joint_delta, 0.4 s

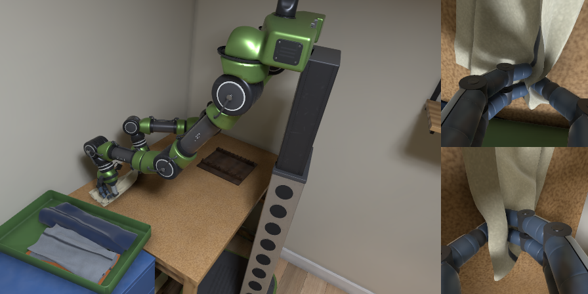R joints -25 28 60 12 -110 31, 576 12 56, 26 -2 -97, 96 -7 26, 1, tips 0 -24 143, 12 -6 144, -12 -6 144. L joints -2 26 60 -2 -113 -4, 602 201 32, 22 -2 -97, -97 11 -23, 0, tips 0 23 143, 12 9 142, -12 9 142. Torso joints 707. Base. Camera -108 980 939, 24 -82 -52, -93 -35 13

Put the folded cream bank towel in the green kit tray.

R500501497500501499499t500516495i500489493m500489494 L502441629504504497500t500486495i500508495m500507496
